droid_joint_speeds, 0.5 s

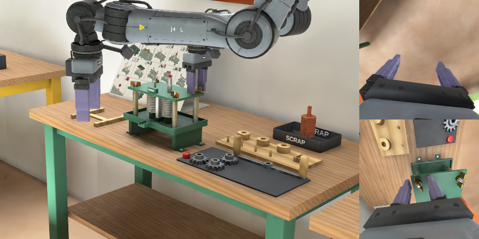R joints 0 0 42 84 3 -85 -9, 328 -508 189, 0 0 -100, 59 81 0, 43. L joints 20 -4 -12 76 2 -96 10, 536 139 293, 0 0 -100, 0 100 0, 94. Torso joints 756. Camera 230 1414 673, 8 -95 -29, -100 -8 2

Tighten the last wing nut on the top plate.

[0.01, 0.00, 0.01, -0.01, 0.01, 0.00, 0.01, 1.00, 0.00, 0.00, 0.00, 0.00, 0.00, 0.00, 0.00, 0.00, 0.000]
